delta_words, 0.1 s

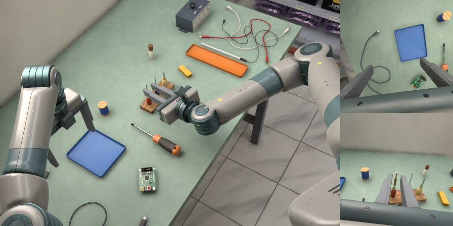R -121 949 811, -64 30 70, 74 0 67, 22. L -321 879 568, 0 100 0, 61 0 79, 128. Camera 1056, -5 80 60, 100 6 0

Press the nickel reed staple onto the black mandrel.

R right 26 up 1 near 9 tipnear 5 ccw 7 tipright 5 L right 0 tipaway 0
